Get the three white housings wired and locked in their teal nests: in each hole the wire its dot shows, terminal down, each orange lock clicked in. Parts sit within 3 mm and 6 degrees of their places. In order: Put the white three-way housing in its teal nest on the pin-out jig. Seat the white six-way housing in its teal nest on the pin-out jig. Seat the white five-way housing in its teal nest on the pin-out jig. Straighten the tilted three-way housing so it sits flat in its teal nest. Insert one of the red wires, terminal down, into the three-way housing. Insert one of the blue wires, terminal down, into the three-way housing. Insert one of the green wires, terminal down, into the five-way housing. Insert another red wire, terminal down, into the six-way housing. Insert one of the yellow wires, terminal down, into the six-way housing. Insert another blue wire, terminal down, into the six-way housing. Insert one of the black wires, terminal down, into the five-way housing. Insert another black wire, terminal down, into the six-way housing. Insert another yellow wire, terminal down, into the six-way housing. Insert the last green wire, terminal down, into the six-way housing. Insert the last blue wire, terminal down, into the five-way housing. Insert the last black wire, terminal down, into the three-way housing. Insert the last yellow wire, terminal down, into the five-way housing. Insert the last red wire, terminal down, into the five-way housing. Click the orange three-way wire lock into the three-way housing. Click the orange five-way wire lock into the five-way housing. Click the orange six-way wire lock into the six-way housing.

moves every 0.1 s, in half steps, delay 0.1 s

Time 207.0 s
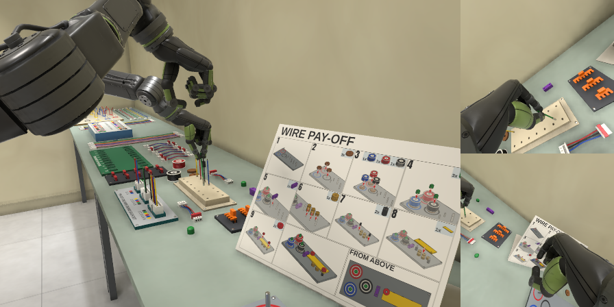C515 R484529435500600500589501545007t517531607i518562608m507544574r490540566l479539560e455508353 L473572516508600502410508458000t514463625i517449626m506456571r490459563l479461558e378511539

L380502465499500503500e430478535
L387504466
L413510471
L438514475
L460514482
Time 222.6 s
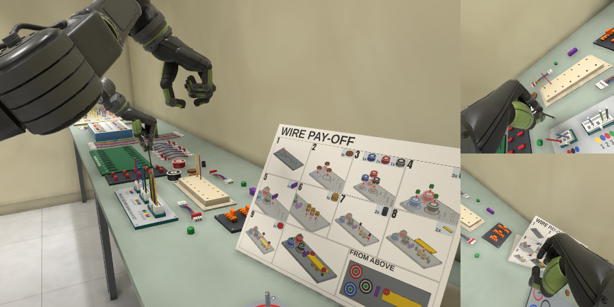C515 R483529436500600499589500545007t517531607i518562608m507544574r490540566l479539560e455508353 L429573552507600502410507457000t515464625i517450625m506456571r490460563l478461557e328519554

L459512484
L475510486
L488504492
hold
hold
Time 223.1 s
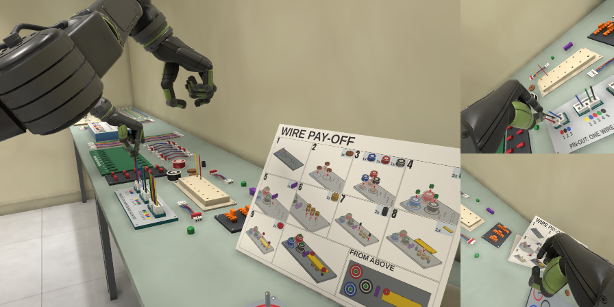C515 R484529436500600499589501545007t517531607i518562608m507544574r490540566l479539560e455508353 L423575550507600502410507457000t515464625i517450625m506456571r490460563l478461557e322522554

hold
L502496499497500508500
L504496498495500513500
L504496498496500510500
hold
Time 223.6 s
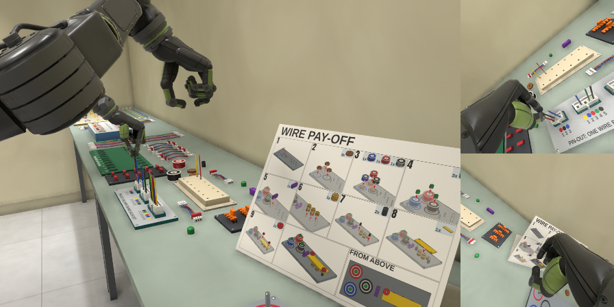C515 R484529436500600499589501545007t517531607i518562608m507544574r490540566l479539560e455508353 L424575550500600499410499457000t515464625i517450625m506456571r490460563l478461557e325520554

hold
hold
L497504499
L499510498
L499512498
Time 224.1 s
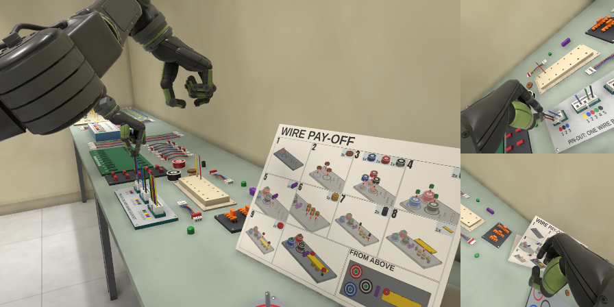C515 R484529436500600499589501545007t517531607i518562608m507544574r490540566l479539560e455508353 L424576550500600499410499457000t515464625i517450625m506456571r490460563l478461557e325521554

L499510498e506496500
L499506498
L499500498
hold
hold
